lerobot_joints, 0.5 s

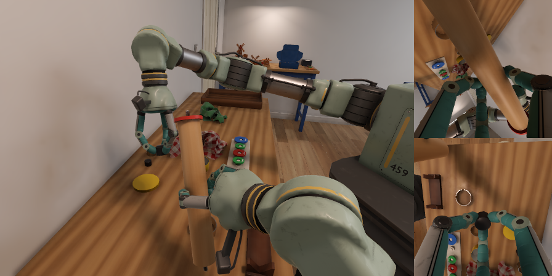R joints 99 40 -79 65 -120 124 -137, 595 -279 236, 1 28 -96, 54 -81 -23, 20, tips 0 -18 145, 15 9 145, -16 9 145. L joints 67 20 -54 104 -121 69 60, 526 -110 227, 20 -86 -47, 98 17 10, 26, tips 0 47 146, 5 -6 143, -5 -6 143. Torso joints 323. Base. Camera 632 210 513, -27 -85 -46, -96 29 3
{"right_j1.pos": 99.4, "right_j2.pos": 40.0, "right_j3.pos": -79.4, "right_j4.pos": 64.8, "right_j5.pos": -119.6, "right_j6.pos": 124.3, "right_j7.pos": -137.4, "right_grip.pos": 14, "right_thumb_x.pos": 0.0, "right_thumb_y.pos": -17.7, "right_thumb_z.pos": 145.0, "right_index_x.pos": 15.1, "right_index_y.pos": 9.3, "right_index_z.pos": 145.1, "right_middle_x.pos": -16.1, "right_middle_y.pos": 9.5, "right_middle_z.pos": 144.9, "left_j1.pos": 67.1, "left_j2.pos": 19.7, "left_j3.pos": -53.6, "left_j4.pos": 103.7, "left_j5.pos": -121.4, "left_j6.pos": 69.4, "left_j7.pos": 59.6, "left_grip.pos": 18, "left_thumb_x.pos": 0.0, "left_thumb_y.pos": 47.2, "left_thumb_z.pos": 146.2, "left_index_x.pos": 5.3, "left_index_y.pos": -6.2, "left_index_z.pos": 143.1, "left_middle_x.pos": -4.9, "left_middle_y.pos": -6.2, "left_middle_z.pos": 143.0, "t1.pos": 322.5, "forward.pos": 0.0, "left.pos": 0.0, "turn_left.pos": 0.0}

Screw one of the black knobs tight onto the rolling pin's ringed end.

{"right_j1.pos": 109.3, "right_j2.pos": 39.8, "right_j3.pos": -76.3, "right_j4.pos": 66.1, "right_j5.pos": -109.7, "right_j6.pos": 130.8, "right_j7.pos": -150.1, "right_grip.pos": 4, "right_thumb_x.pos": 0.0, "right_thumb_y.pos": 4.5, "right_thumb_z.pos": 132.3, "right_index_x.pos": -13.1, "right_index_y.pos": -7.5, "right_index_z.pos": 124.6, "right_middle_x.pos": 12.6, "right_middle_y.pos": -6.8, "right_middle_z.pos": 124.9, "left_j1.pos": 67.1, "left_j2.pos": 19.8, "left_j3.pos": -53.6, "left_j4.pos": 103.8, "left_j5.pos": -121.4, "left_j6.pos": 69.4, "left_j7.pos": 59.6, "left_grip.pos": 16, "left_thumb_x.pos": 0.0, "left_thumb_y.pos": 17.8, "left_thumb_z.pos": 138.4, "left_index_x.pos": -17.7, "left_index_y.pos": 10.0, "left_index_z.pos": 123.4, "left_middle_x.pos": 17.7, "left_middle_y.pos": 10.1, "left_middle_z.pos": 123.4, "t1.pos": 322.6, "forward.pos": 0.1, "left.pos": 0.0, "turn_left.pos": 0.0}
